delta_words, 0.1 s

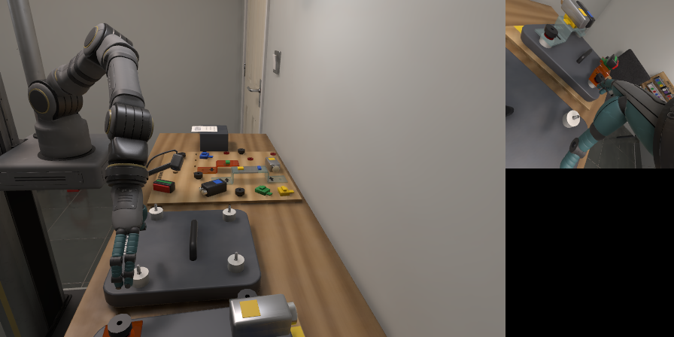R -173 335 390, 0 100 0, 14 0 -99, 81, tips 11 -30 91, 17 109 90, 3 106 94. Base. Camera 424, 2 40 92, 100 -5 0

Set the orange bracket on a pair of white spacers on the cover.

Rt501499498i500501499m500505498 B500500500
